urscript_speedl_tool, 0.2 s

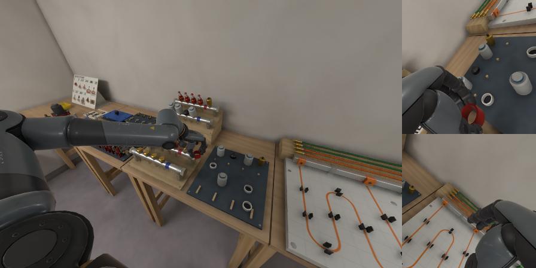R 470 174 101, 0 100 -1, 37 1 93, 96, tips 17 -13 122, 29 106 123, 6 107 125, -18 107 121. L -18 425 444, 1 100 0, -81 1 -59, 27, tips 16 -24 124, 25 -68 125, 6 -68 125, -13 -42 57. Base. Head 22 36. Camera 577, 0 58 81, 100 0 0

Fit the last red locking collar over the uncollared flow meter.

speedl(in_tool([0.000, 0.000, 0.000, 0.00, 0.00, 0.00]), a=5) # right
rq_move(0) # right
set_thumb([0.000, 0.000, 0.000]) # right
set_index([0.000, 0.000, 0.000]) # right
set_middle([0.000, 0.000, 0.000]) # right
set_ring([0.000, 0.000, 0.000]) # right
speedl(in_tool([-0.216, 0.068, -0.069, -0.03, 0.00, -0.30]), a=5) # left
rq_move(223) # left
set_thumb([0.000, 0.000, 0.000]) # left
set_index([0.000, 0.000, 0.000]) # left
set_middle([0.000, 0.000, 0.000]) # left
set_ring([0.000, 0.000, 0.000]) # left
set_base([0.000, 0.000, 0.00])
set_head([0.00, 0.00])
